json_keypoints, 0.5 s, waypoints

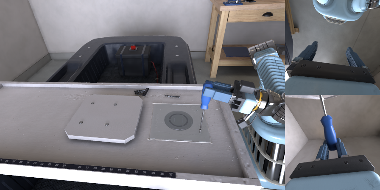R 447 -639 975, -17 -97 16, 98 -17 0, 28. L 311 -31 962, 0 0 -100, 0 100 0, 94. Camera 925 -758 1298, -80 -14 -59, -13 99 -7
{"right": {"points": [467.2, -522.5, 955.4, 422.8, -634.9, 975.0, 470.3, -643.3, 975.1]}, "left": {"points": [311.2, -31.5, 1081.5, 311.1, 25.6, 961.6, 311.0, -88.4, 961.5]}}

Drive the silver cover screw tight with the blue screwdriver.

{"right": {"points": [469.4, -524.3, 953.6, 438.9, -639.1, 973.0, 458.6, -642.6, 973.0]}, "left": {"points": [311.3, -32.3, 1081.0, 311.1, 24.7, 961.0, 311.1, -89.3, 961.0]}}
